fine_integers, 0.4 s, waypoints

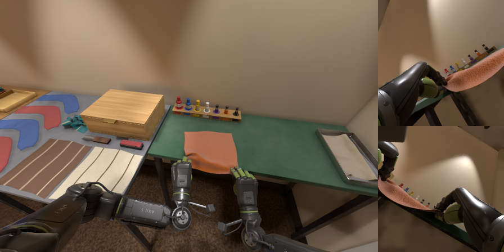R 471 -111 9, 93 20 -30, 29 7 95, 0, tips 16 38 126, 25 51 126, 8 51 127, -10 40 63, -21 39 56. L 480 90 10, 87 13 -48, -47 -7 -88, 0, tips 16 -38 126, 24 -51 126, 7 -50 127, -10 -43 56, -22 -42 50. Base. Head 10 42. Camera 104 14 566, 73 13 -67, 18 -98 0
47071,-11059,912,12927,16150,11773,0,1555,3774,12559,2471,5090,12571,815,5055,12708,-993,4015,6261,-2074,3904,5640,47990,9039,975,-16538,14294,-8441,0,1558,-3821,12550,2436,-5074,12567,703,-4960,12683,-1012,-4271,5561,-2195,-4176,5047,0,0,0,1761,7342

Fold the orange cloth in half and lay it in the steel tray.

47201,-11025,1321,12945,16206,11424,0,1613,5435,11985,2244,4444,12341,580,4086,12200,-987,4059,5861,-2061,3911,5275,48120,9037,1546,-16725,14371,-8547,0,1568,-5422,12002,2202,-4359,12284,556,-4118,12243,-1025,-4294,5541,-2154,-4176,5038,-17,-9,3,1783,7342
